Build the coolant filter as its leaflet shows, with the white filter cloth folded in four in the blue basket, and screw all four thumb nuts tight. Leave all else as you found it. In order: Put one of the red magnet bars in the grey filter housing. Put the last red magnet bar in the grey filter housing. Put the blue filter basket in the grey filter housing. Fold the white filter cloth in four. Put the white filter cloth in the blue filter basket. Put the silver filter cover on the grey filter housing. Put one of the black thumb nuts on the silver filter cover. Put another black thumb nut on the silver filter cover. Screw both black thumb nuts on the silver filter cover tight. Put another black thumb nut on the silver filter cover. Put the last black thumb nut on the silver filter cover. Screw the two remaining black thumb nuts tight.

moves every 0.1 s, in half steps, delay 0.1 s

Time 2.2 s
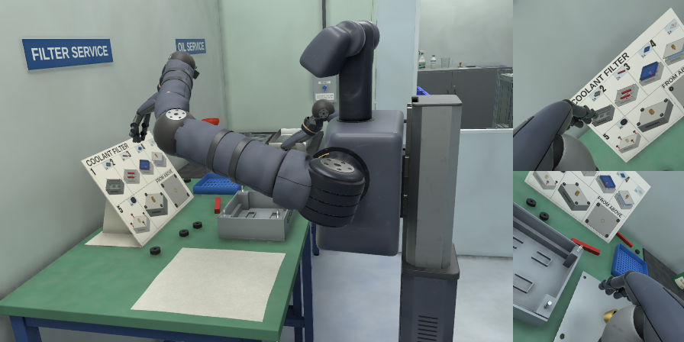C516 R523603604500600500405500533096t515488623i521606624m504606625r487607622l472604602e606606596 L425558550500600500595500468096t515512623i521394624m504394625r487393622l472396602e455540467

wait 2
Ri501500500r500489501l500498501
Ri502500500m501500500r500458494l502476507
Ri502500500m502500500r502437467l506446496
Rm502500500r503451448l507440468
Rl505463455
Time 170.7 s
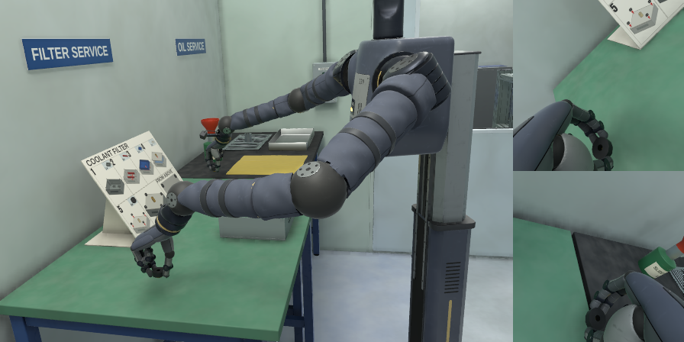C516 R446622691499600500441500581023t515528624i523565624m506565625r490542556l478542551e536551652 L433622476499600500592501461022t516473624i524437625m507436625r490457556l478458551e519559420

R505490492500494500500 L511490507500504500500
R516476482500486500500 L531478515500510500500
R525466468500476500500 L551468531500516500500
R531466451500468500500 L566468545500518500500
R533466431500462500500t500514496r500501500 L573472554500516500500
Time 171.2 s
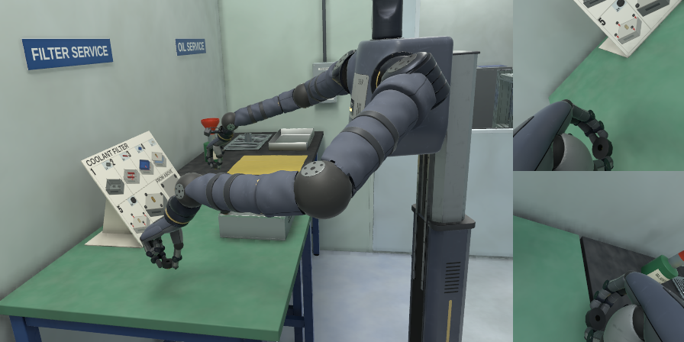C516 R449618686499600501431499573023t515528624i523565624m506565625r490542556l478542551e541548656 L440618481499600500589501454022t516473624i524437625m507436625r490457556l478458551e521558418

R533468417498462500500t500516496i499493499m500492497 L571476555500514498500
R534470407498464500500t500517495i499492498m500491496 L571478557500514498500
R534474403498464498500t501518495m500490496 L571480557500514500500
R534476399498466498500 L570482559500512500500e498502504
R534478399498468500500 L570482559500512498500
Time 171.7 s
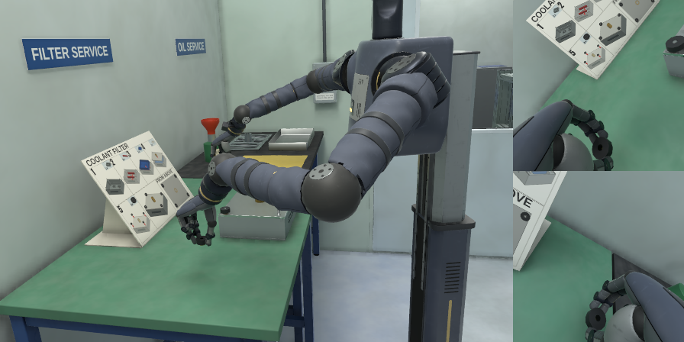C516 R459609660500600501410500543022t514528624i523564625m506565625r490543556l478542551e556534663 L461611497499600500581501442022t516473624i524437625m507436625r490457556l478458551e524558415

R532482399498468500500 L570482561500512498500
R532484399498468500500 L570484561500512498500
R532486399500468498500 L570486561500512500500
R532488399500468498500 L570486559500512500500
R533490397498468500500 L572488562500512498500
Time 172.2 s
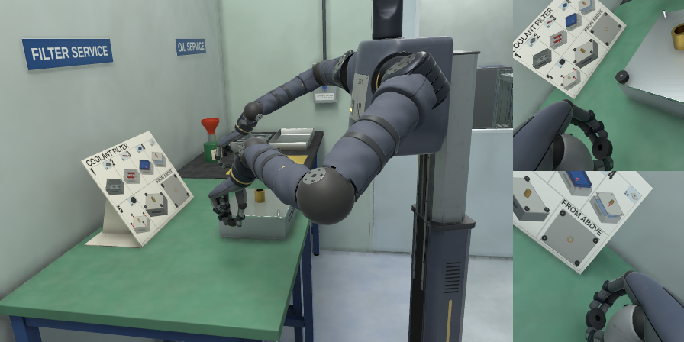C516 R466605636500600501402500518022t514528624i524564625m506565625r490543556l478542551e559529664 L477608512499600500575500434022t516473624i524437625m507436625r490457556l478458551e522561418

R532492399498466500500t503518494 L570490561500512498500
R534496401500464500500t502512497i499496499m500493498 L570492561500512500500e480516540
R534500405500464500500 L570494561500514500500
R531506413498462498500i499495499 L570498563500516500500
R528512424498464498500 L568504561500518498500
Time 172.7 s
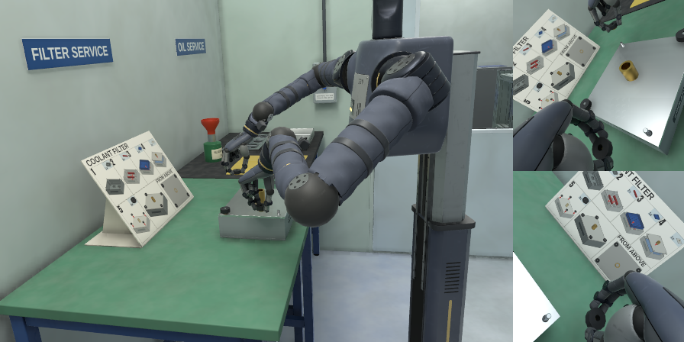C516 R475604610500600501401500486023t514528624i523565625m507566625r490543556l478542551e558531663 L496605528500600500567500426022t516473624i524437625m507436625r490457556l478458551e518566428

R524518444500476500500 L553512548500514498500
R522520460500488500500 L535518530500508500500
R514512477 L517514514
R505504492498498500500
hold
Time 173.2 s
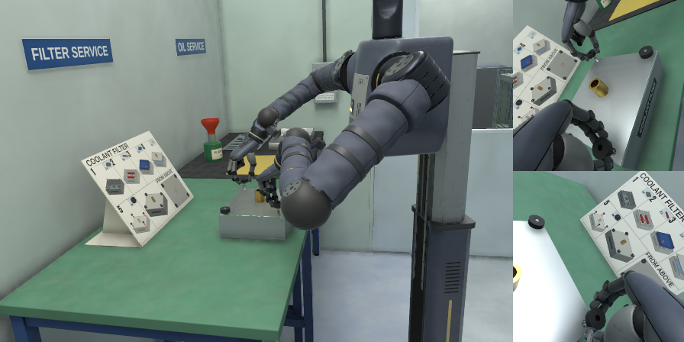C516 R481608599500600500404500471023t514528624i523565625m507566625r490543556l478542551e556536662 L506608537500600500560500420022t516473624i524437625m507436625r490457556l478458551e516572438

hold
R500502500 L500502502
R502504500 L500504502
R502508500 L500508500
R500512500 L500510500
